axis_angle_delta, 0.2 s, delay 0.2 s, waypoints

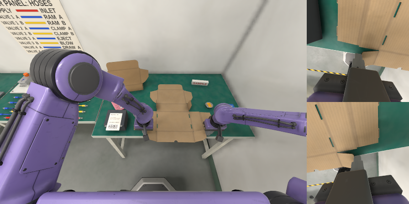R 408 -317 45, 0 -1 -100, -2 -100 1, 0. L 413 49 44, 0 1 -100, -1 -100 -1, 0. Base. Head 0 52. Camera 124 0 697, 62 0 -79, 0 -100 0

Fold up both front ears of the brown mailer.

right position: 0.0 0.0 -0.8; rotation: 0.94 -0.06 0.33 1.0
left position: 0.0 0.0 -0.8; rotation: -0.87 0.33 0.35 1.0; gripper: 0.5
base: 0.0 0.0 0.0
head: -0.1 -0.1
